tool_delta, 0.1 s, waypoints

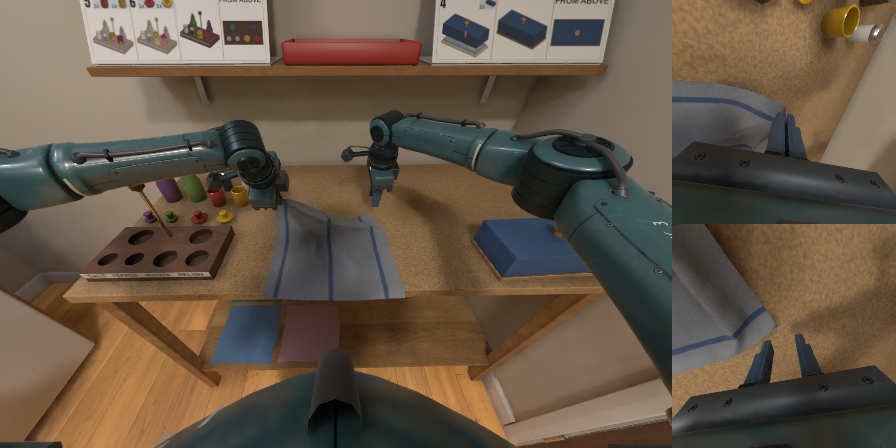R 109 366 532, 0 98 19, -5 -19 98, 31. L -144 316 451, 0 85 53, 0 -53 85, 2. Base. Head 0 41. Camera 470, 0 66 75, 100 0 0

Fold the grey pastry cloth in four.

R512484519515502497506 L500500500499500500498 B500500500 E501500
